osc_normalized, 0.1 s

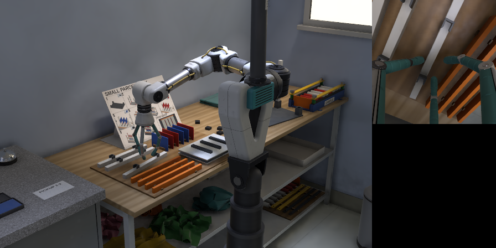R 544 -24 72, 0 0 -100, -100 0 0, 45, tips 0 -29 199, 25 15 199, -25 14 199. Base. Camera -827 1325 945, 60 -71 -36, -76 -64 0

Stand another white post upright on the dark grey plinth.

[-0.010, 0.135, 0.001, 0.001, -0.002, 0.029, 0.49, 0.000, 0.000, 0.000, 0.000, 0.000, 0.000, 0.000, 0.000, 0.000, 0.000, 0.000, 0.000]
